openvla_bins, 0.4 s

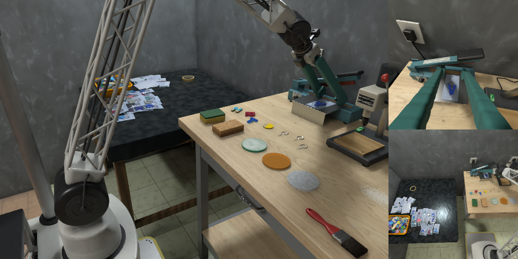R 570 -144 1188, 61 45 65, 51 40 -76, 73. Camera 1421, -2 -88 -47

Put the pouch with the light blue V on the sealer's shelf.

97 126 106 124 125 133 56
